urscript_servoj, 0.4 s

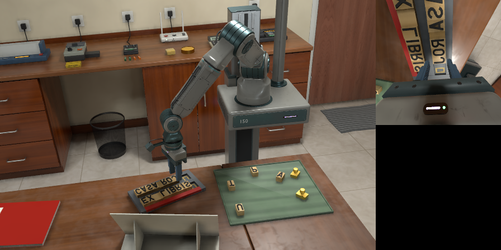R joints 22 52 -35 103 45 40 -15, 409 -379 50, 1 0 -100, -92 -39 -1, 44. Torso joints 525. Base. Camera 1617 -417 928, -87 7 -49, 11 99 -5
servoj([0.3844, 0.9082, -0.6060, 1.7928, 0.7865, 0.6945, -0.2704])
rq_move(153)
set_torso([0.525])
set_base([0.000, 0.000, 0.0000])

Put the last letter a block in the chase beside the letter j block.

servoj([0.2617, 0.7570, -0.5253, 1.9911, 0.6920, 0.5836, -0.5501])
set_base([0.000, 0.000, 0.0004])
